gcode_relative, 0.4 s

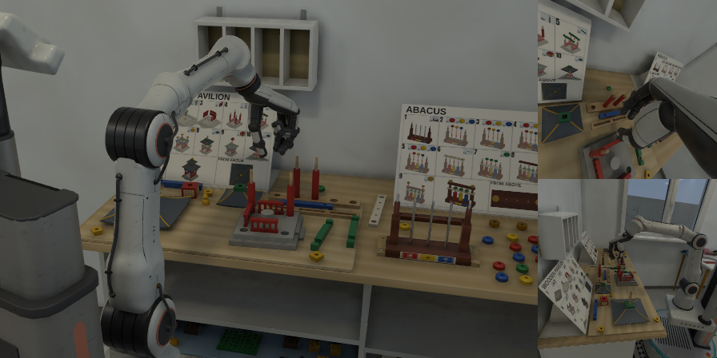R 648 51 209, 1 -1 -100, 91 -42 1, 30, tips 21 41 177, 34 92 178, 9 92 178, -14 57 94, -30 55 84. Base. Camera -636 -694 751, 79 46 -39, 51 -86 1

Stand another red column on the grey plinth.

G91 G1 X86.3 Y-38.1 Z-8.9 A0.2 B0.5 C-3.3 S30.4
